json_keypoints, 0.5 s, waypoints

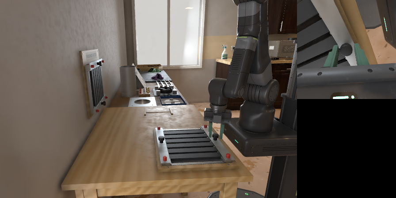R 274 61 52, 0 0 -100, -94 35 0, 35. Base. Camera 591 824 464, -2 -96 -29, -100 3 -3
{"arm": {"points": [274.3, 61.1, 172.1, 300.1, 51.4, 52.2, 248.7, 70.8, 52.1]}, "base": [0.0, 0.0, 0.000]}

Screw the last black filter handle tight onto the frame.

{"arm": {"points": [274.9, 61.1, 172.6, 296.6, 77.9, 52.6, 253.4, 43.9, 52.6]}, "base": [0.0, 0.1, 0.000]}
